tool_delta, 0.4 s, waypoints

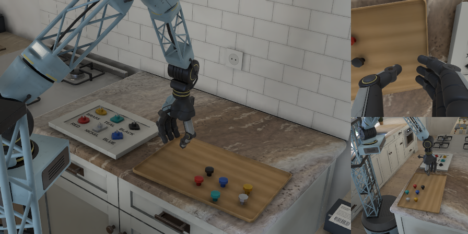R 26 915 1546, -5 100 5, -69 -7 72, 37, tips 0 -32 176, 30 28 178, 0 28 178, -30 28 178. Camera 1913, 1 47 88, 100 -2 0

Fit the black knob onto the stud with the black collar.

R496359491500504443501t500500500i500501500m500501500r500502500
